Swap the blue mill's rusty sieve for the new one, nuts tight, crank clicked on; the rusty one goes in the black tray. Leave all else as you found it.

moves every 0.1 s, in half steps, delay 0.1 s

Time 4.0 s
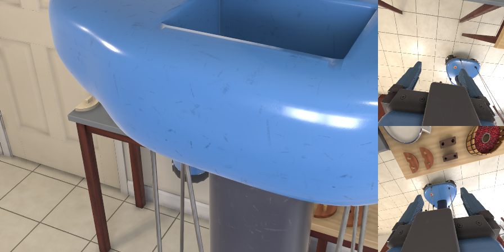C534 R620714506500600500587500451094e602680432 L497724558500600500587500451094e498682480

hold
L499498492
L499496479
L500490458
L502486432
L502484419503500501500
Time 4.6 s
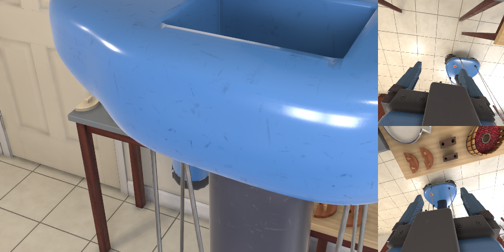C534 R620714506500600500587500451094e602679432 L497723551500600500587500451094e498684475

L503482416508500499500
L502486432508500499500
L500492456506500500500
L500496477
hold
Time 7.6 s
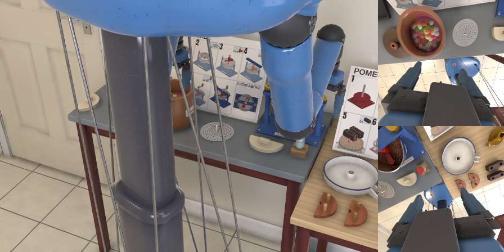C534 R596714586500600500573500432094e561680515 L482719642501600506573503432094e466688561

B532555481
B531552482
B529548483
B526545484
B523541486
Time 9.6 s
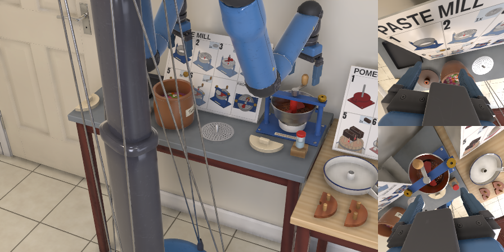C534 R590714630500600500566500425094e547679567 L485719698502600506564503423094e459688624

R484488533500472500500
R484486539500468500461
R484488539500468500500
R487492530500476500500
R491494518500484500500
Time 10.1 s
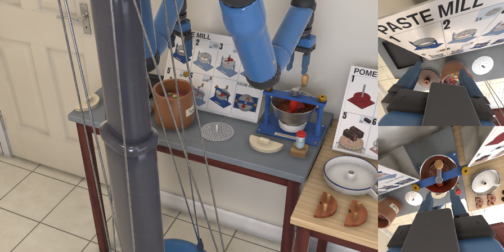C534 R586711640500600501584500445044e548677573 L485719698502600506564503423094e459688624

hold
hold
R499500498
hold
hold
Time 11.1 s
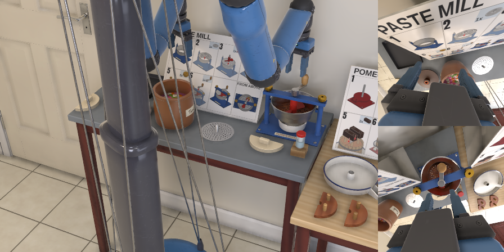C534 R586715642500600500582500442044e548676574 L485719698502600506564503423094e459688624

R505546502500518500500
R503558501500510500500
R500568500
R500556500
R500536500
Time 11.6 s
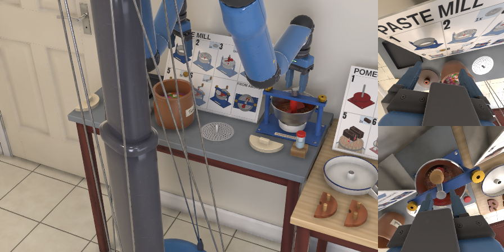C534 R588732642499600499573500431044e548676574 L485719698502600506564503423094e459688624

R500518500
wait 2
R499498498500500500460
R499498498500500500460
R500500500500500500460
R500500500
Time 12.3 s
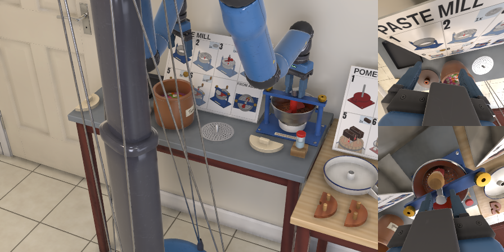C534 R588736642500600500573500432044e548676573 L485719698502600506564503423094e459688624

hold
R500498500500500500467
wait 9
R499498498
hold
hold
hold
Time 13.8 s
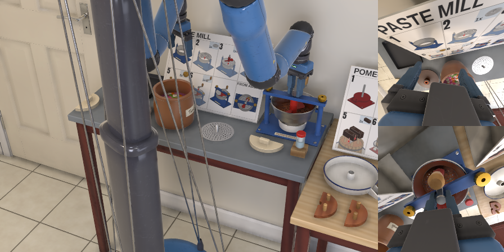C534 R588736642499600499573500432025e548676573 L485719698502600506564503423094e459688624

R500490500
R500480500
R497460499
R492452496
R477460487498496501500
R460476476496490501500
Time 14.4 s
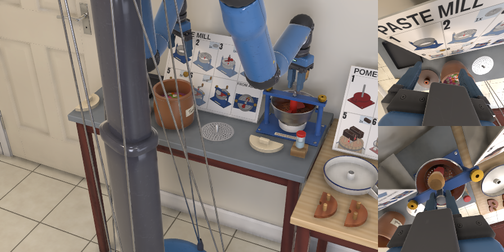C534 R587728642500600500573500432025e547677573 L485719698502600506564503423094e459688624

R438492462492486503500
R419502454491482503500
R412514448489480504500
R412528446489478504500
R417544450489478506500
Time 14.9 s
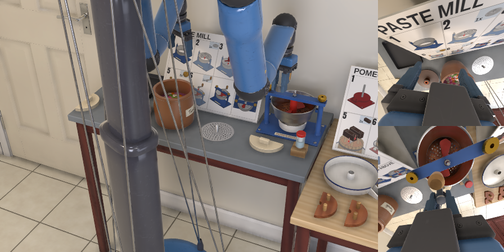C534 R569727632498600493582497443025e538682564 L485719698502600506564503423094e459688624

R423556454489480506500
R428564457489480506500
R431568458492480507500
R431570460492480507500
R433570459492482507500
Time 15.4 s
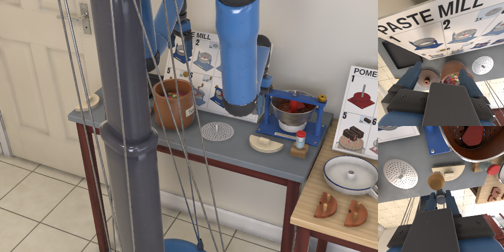C534 R548743619496598482592497461025e530686552 L485719698502600506564503423094e459688624

R442578465494484506500
R452584472494486506500
R471582483497492503500
R487574492501496502500
R495552498
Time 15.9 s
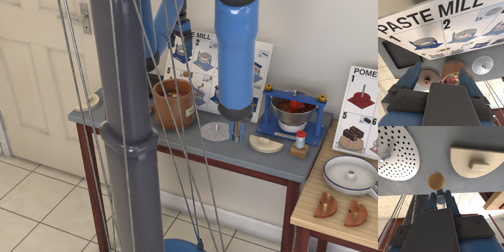C534 R534765611494597475597499474025e527687549 L485719698502600506564503423094e459688624

R500528500500500500521
R500510500
R500502500
hold
hold
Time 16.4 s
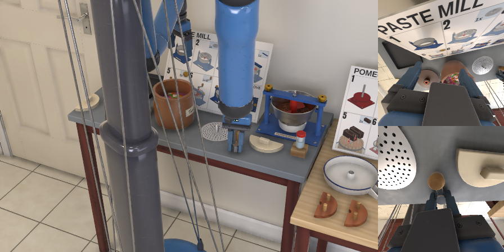C534 R533773610494597475597500475025e527687551 L485719698502600506564503423094e459688624

hold
hold
hold
R501486504
R501468508
R503442509502502499500
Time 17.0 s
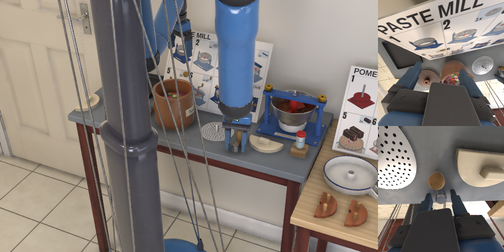C534 R533772611494597475597500475046e527687551 L485719698502600506564503423094e459688624

R507424508501506497497
R520426508501512496500
R537436510502520495500 L501500497500500500460
R560444515504528492500 L514500493500506500460
R577450520506532492500 L530502483500512500460
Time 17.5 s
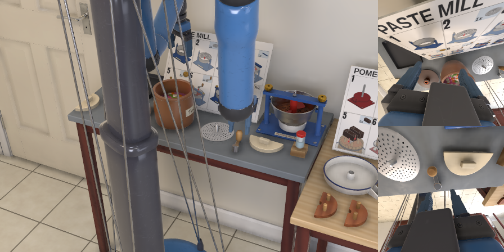C534 R538754613494597478594498466043e528687548 L485719698502600506564503423094e459688624

R584452522506534492500 L557504468499522503500
R583452520505536490500 L580506456499530503463
R584452522505536490500 L593508449499536503500
R586456522506534492500 L596510446499538503500
R588458523506534494500 L597508444498538501500
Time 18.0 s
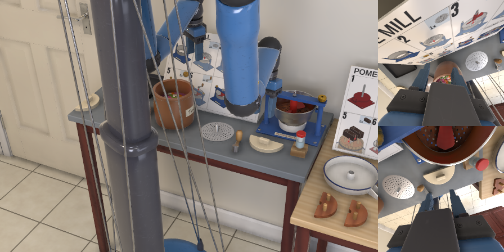C534 R558742618496599484579494440043e533686554 L500720690501600505548504413054e460688623

R588460523506536494500 L599508443496538501500
R588464523506536494500 L598508446496538501500
R589468525506534494500 L598508446498538501500
R591472524508534493500 L600508445497540499500
R593480523509534495500 L600508445497540499500
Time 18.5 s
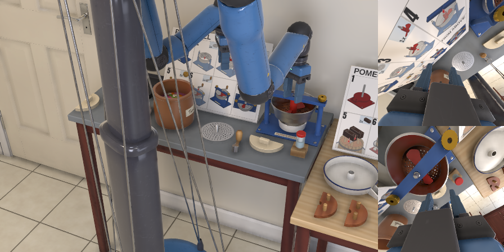C534 R585730625497600492552495414043e544682563 L529723673500600503510503401044e468687626

R590486522507534496500 L600508445498538501500
R581490521507532496500 L598506446496538501500
R560494515506522498500 L595506449496536499500
R537496510504514499500 L588506453497534499500
R516498505 L566504463497526499500
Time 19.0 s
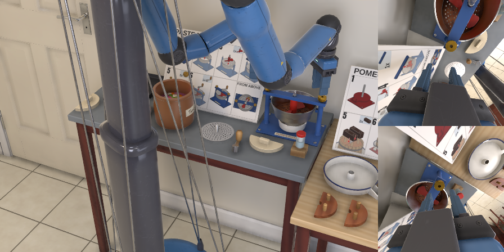C534 R607726631499600499525499403043e556675571 L556726658500600501474501403044e483683628

L540502476499516498500
L518500490499508498500
hold
hold
hold
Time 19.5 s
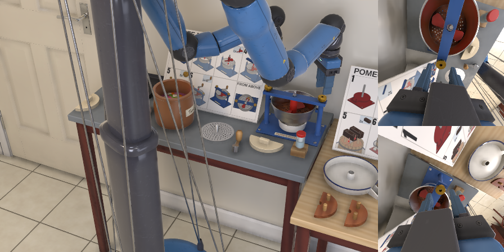C534 R610726631500600500522500402043e557674571 L566726653500600500461500408044e491681628

hold
hold
R500500500500518500500 L500500500500510500500
R500500500500534500500 L499500498500518500500
R500502500500530500500 L500502500500516500500
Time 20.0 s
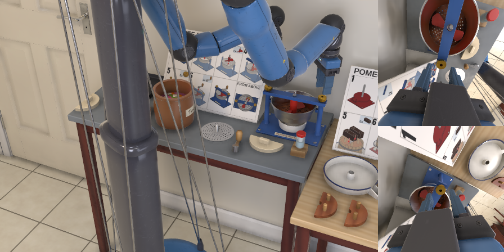C534 R610726631500600500516500401043e557674571 L566727653500600500458500409044e491681628

R500506500500520500500 L498506501500516500500
R500512500500522500500 L498514501500522500500
R500518500500530500500 L499520498500530500500
R498524501500534500500 L499522498500534500500
R498524501500534500500 L500522500500534500500
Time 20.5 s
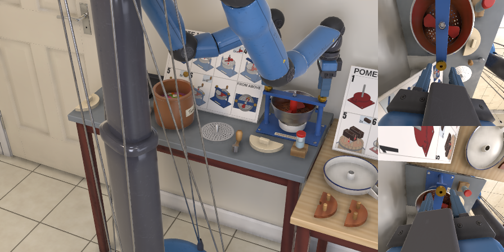C534 R610729632499600500490500401043e557674571 L566730653500600500440500420044e490681628

R498518501500528500500 L498518501500528500500
R500514500499522498500 L500514500500522500500
R500518500499512498500 L499518498500512500500
R500520500500504500500 L500518500502504499500
R500512500 L500512500
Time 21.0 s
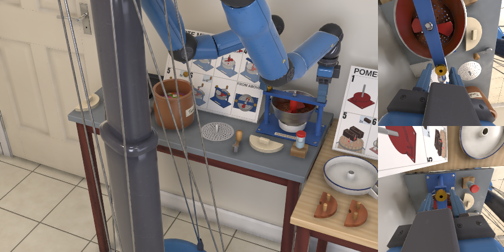C534 R609734632500600499467499406043e557674572 L566734653499600500423499436044e490681628

L500504500500500500500
hold
R500498500502500499460 L500498500500500500460
R500498500502500499460 L500498500500500500460
R500500500500500500460 L500498500500500500460
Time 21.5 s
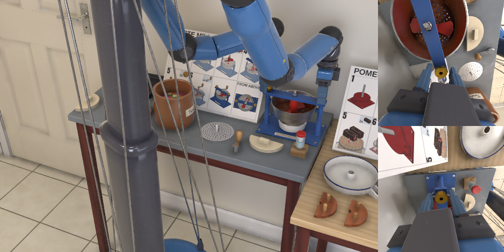C534 R609736632500600500466500406043e557674571 L566737653500600500423500437044e490681628

R500500500
R500498500500500500468
L500500500500500500469
hold
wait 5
R500498500500454500500 L500500500499454498500
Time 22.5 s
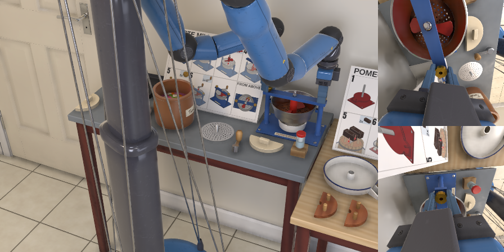C534 R609736632500600500466500406029e557674571 L566736653499600500422499437029e490681628

R500498500500408500500 L500500500500410500500
R500498500500394500500 L500500500500394500500
R500498500500394500500 L500500500500392500500
R500498500500394500500 L500500500500392500500
R500498500500392500500 L500500500500394500500
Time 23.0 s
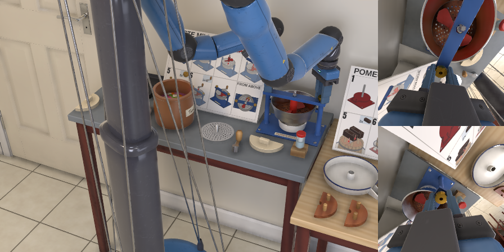C534 R609736632500600500539500408029e557674571 L566736653500600500486500401029e490681628

R500498500500392500500 L500500500500394500500
R500498500500392500500 L500500500500392500500
R500498500500394500500 L500500500500392500500
R498498501500394500500 L500500500500392500500
R498498501500392500500 L500500500500392500500
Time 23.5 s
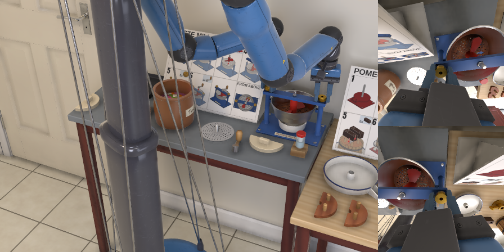C534 R610736632500600500599500486029e557674571 L566736653500600500577500437029e490681628

R498498501500392500500 L500500500500394500500
R498498501500392500500 L500500500500394500500
R498498501500392500500 L500500500500392500500
R498498501500392500500 L500500500500392500500
R498498501500394500500 L500500500500394500500
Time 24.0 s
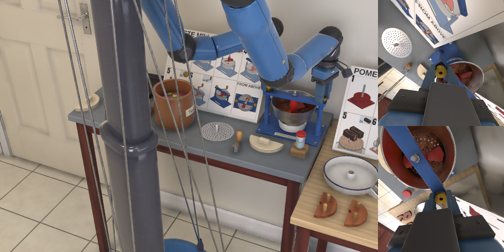C534 R610736632501600500563499578029e557674571 L566736653501600500594500534029e489681628

R498498501498392501500 L500500500500392500500
R498498501498392501500 L500500500500392500500
R498498501500394500500 L500500500500392500500
R498498501500400500510 L500500500500400500510
R498498501500438500508 L500500500500440500508
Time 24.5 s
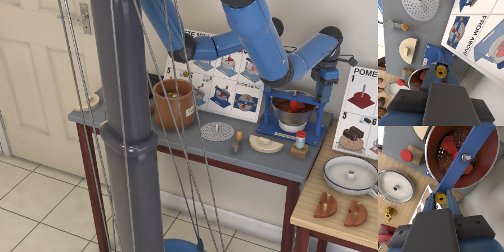C534 R610736632501600500467500594029e557674571 L566736653500600500520500598029e489681628

R498498501500478500500 L500500500500480500500
hold
hold
hold
R499500498500510500500 L498498501500508500500
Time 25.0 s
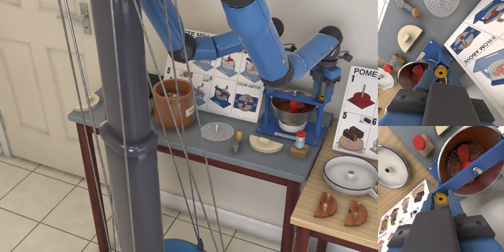C534 R610736632500600500442500581037e557674571 L566736653500600500493500600037e490681628

R499500498500548500500 L498498501500546500500
R500500500500586500500 L500500500500586500500
R500500500500604500500 L500500500500604500500
R500498500500608500500 L500500500500608500500
R500498500500608500500 L500500500500608500500
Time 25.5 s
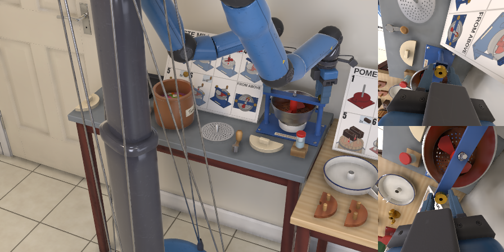C534 R610736632500600500493500600037e557674571 L566736653500600500546499589037e489681628

R500500500500608500500 L499500498500608500500
R499500498500608500500 L499498498500608500500
R499500498500608500500 L500498500500608500500
R500500500500608500500 L500500500501608502500
R500498500500610500500 L500500500501608502500
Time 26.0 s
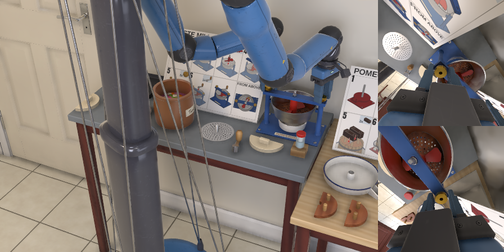C534 R610736632500600500576500565037e557674571 L566736653501600500599499516037e489681628

R500498500500610500500 L500498500500610500500
R500500500500608500500 L500498500500610500500
R500500500500608500500 L498500501500608500500
R497500499500608500500 L498500501500608500500
R497500499500608500500 L500500500500608500500
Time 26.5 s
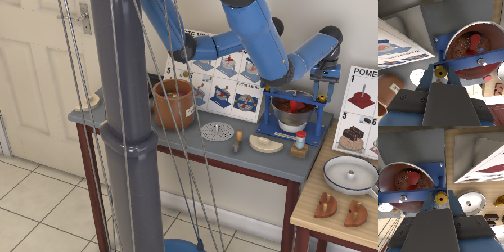C534 R610736632500600500595500467037e557674571 L566736653500600500564500423037e490681628

R500498500500608500500 L499500498500608500500
R500498500500608500500 L499498498500608500500
R500500500500608500500 L500498500500608500500
R500500500500608500500 L500500500500608500500
R500498500500608500500 L500500500500608500500
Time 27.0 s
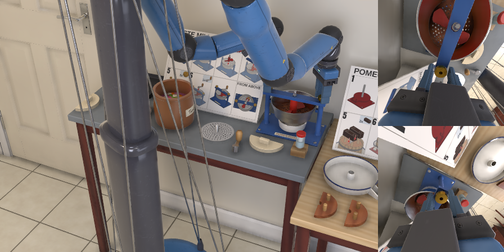C534 R609736632500600500520500402037e557674571 L566736653500600500467500406037e490681628

R500500500500608500500 L500500500500608500500
R500500500500610500500 L500498500500608500500
R499500498500608500500 L500498500500608500500
R500498500500608500500 L500500500502608499500
R498498501499608498500 L500500500502608499500
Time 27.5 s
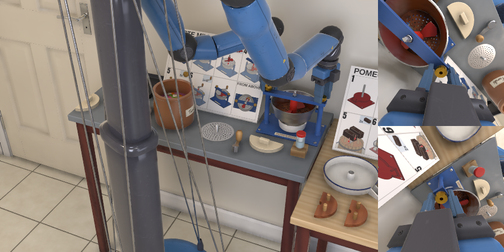C534 R610736632499600500426499433037e557674571 L566736653500600500402500480037e490681628

R498500501499608498500 L499500498500610500500
R499500498500608500500 L500498500500608500500
R499500498500602500500 L498498501500600500500
R500500500500562500500 L500500500500562500500
R500500500500520500500 L500500500500522500500
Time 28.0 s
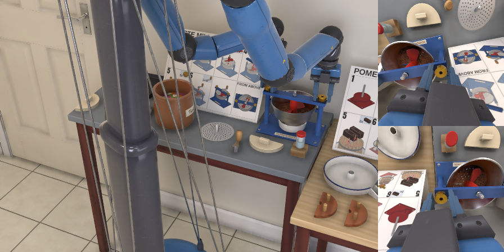C534 R609736632500600500407500537037e557674571 L566736653500600500439500580037e490681628

R500498500
R500498500500500500463 L500500500500500500463
hold
hold
hold
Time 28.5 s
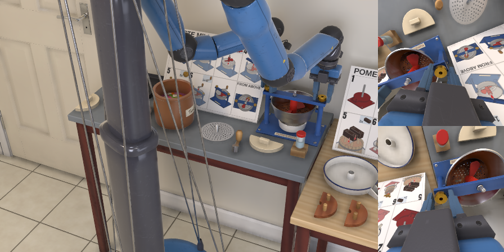C534 R610736632500600500411500546037e557674571 L566736653500600500448500585037e490681628

hold
hold
hold
hold
R498500501500454500500 L498498501500454500500
R498500501500408500500 L498498501500408500500
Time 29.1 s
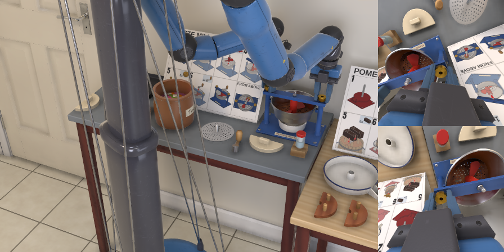C534 R610736632500600500411500546029e557674571 L566736653500600500448500585029e490681628

R498500501500394500500 L500498500500392500500
R500500500500392500500 L499498498500392500500
R500500500500390500500 L499498498500392500500
R500500500500392500500 L499498498500392500500
R498500501501392502500 L500498500500390500500
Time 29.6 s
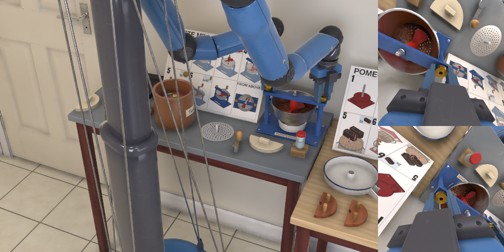C534 R610736632500600500412500453029e557674571 L566736653500600500400500506029e490681628

R498500501501392502500 L500498500500390500500
R498500501501392502500 L500498500500392500500
R498500501501390502500 L500498500500392500500
R500500500501390502500 L500498500500392500500
R500500500501392502500 L502498499500392500500
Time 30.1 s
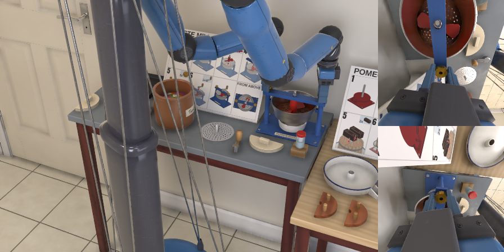C534 R610736632500600500496500400029e557674571 L566736653500600500445500417029e490681628

R500500500500392500500 L502498499500392500500
R500500500500392500500 L502498499500392500500
R498500501500392500500 L500498500500392500500
R498500501500392500500 L501498502500390500500
R498500501500392500500 L501498502500390500500
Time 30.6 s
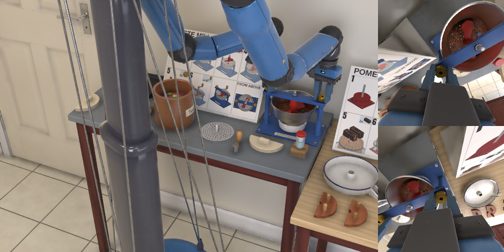C534 R610736632500600500577500437029e557674571 L565736653500600500533500406029e489681628

R498500501500392500500 L501498502500392500500
R498500501500390500500 L501498502500392500500
R498500501500390500500 L501498502500392500500
R498500501500392500500 L501498502500392500500
R498500501500392500500 L501498502500392500500
